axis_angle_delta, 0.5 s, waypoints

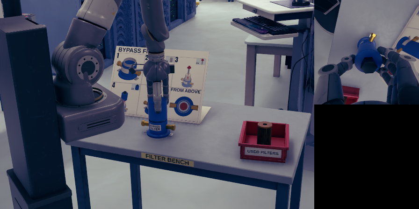R 440 202 129, 2 3 -100, 54 84 3, 64, tips 0 -41 175, 30 37 177, 0 47 178, -30 32 177. Base. Camera -388 -1175 768, 48 80 -37, 85 -52 -3

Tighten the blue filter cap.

position: -0.4 0.5 0.0; rotation: 0.00 0.00 -1.00 63.7; gripper: 5.0; thumb: 0.0 3.1 -1.0; index: 0.0 -1.5 -0.4; middle: 0.0 -2.7 -0.5; ring: 0.0 -0.9 -0.3
base: 0.0 0.0 0.0
